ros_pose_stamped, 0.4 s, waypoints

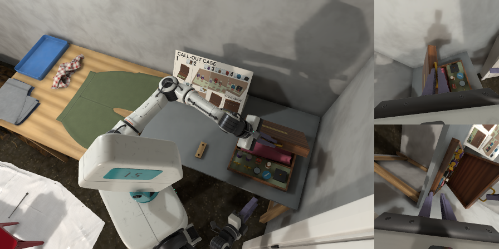R 425 -208 888, 92 24 -30, 18 42 89, 24. L 587 -72 1101, 59 -42 -69, -77 -54 -34, 8. Base. Camera 139 -276 2114, 18 42 -89, 84 -53 -8
right_pose: {position: {x: 0.4250, y: -0.2083, z: 0.8883}, orientation: {x: 0.369, y: 0.717, z: 0.394, w: 0.441}}
right_gripper: {position: 0.0237}
left_pose: {position: {x: 0.5874, y: -0.0718, z: 1.1008}, orientation: {x: 0.783, y: -0.481, z: 0.394, w: 0.027}}
left_gripper: {position: 0.0076}
base: {forward: 0.0000, left: 0.0000, turn_left: 0.000}

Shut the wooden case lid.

right_pose: {position: {x: 0.4254, y: -0.2083, z: 0.8885}, orientation: {x: 0.369, y: 0.717, z: 0.394, w: 0.441}}
left_pose: {position: {x: 0.5334, y: -0.1095, z: 1.0284}, orientation: {x: 0.804, y: -0.466, z: 0.361, w: 0.075}}
left_gripper: {position: 0.0050}
base: {forward: 0.0001, left: 0.0000, turn_left: 0.000}
